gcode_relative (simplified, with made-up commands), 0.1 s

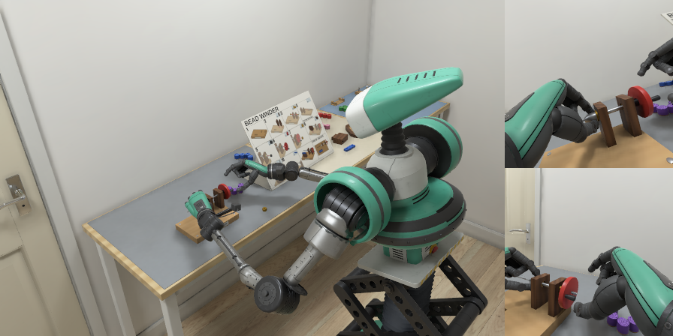R 647 104 904, 41 74 -54, 76 4 64, 40, tips 15 9 124, 15 84 125, 6 43 74, -10 40 66, -22 39 59. L 652 246 879, 61 -50 -62, -71 0 -70, 3, tips 15 -33 124, 16 -58 126, 7 -45 63, -10 -42 56, -22 -42 51. Base. Camera -470 1009 1773, 65 -58 -50, -69 -72 -6

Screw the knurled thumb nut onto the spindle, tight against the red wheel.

T1 G91 G1 X-6.7 Y-1.4 Z0.2 A-3.9 B-0.6 C1.1 S25.5
T1 M100 (thumb) 0.0 3.4 0.0
T1 M100 (index) 0.0 -5.4 0.0
T2 G91 G1 X0.0 Y0.0 Z0.0 A0.0 B0.0 C0.0 S0.0
